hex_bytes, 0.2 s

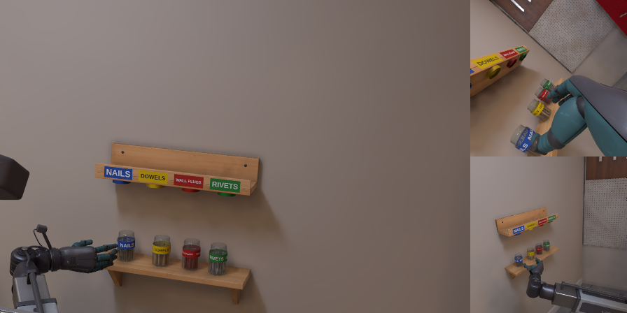R -350 595 1725, 38 0 92, 92 0 -38, 72, tips 15 4 122, 21 91 122, 4 91 123, -12 92 120, -27 92 103. Base. Camera 1588, 1 17 98, 100 -7 0

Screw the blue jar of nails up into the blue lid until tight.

7FB7FB8058008008003B18008008008008008008008008008008008008008008008F07F87FF
